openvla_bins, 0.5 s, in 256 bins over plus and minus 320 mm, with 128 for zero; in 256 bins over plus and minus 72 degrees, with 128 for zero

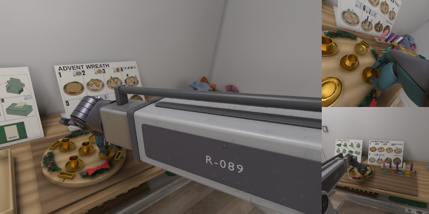R -193 145 642, -11 89 44, 20 -41 89, 20, tips 11 30 121, 24 66 122, 5 65 122, -8 29 64, -17 31 57. Base. Camera 493, 10 -90 -43

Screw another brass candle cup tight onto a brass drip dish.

128 126 127 128 120 123 66 124 119 132 129 134 129 128 133 130 128 128 129 128 128 128 128 128 128
